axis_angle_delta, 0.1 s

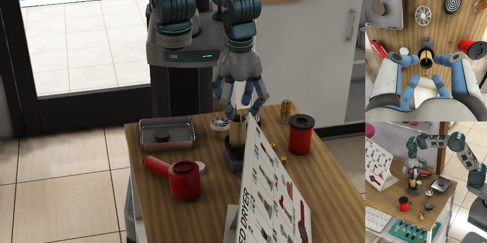R 635 160 178, 0 0 -100, 54 84 0, 55, tips 0 -37 158, 37 0 157, 0 37 157, -37 0 157. Base. Camera 1844 56 901, -84 -2 -53, -1 100 -3

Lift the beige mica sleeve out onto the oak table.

position: 0.0 0.0 -3.1; rotation: -0.45 -0.78 -0.43 0.2; gripper: 5.5; thumb: 0.0 0.0 0.0; index: 0.0 0.0 0.0; middle: 0.0 0.0 0.0; ring: -0.1 0.0 0.0
base: 0.0 0.0 0.0
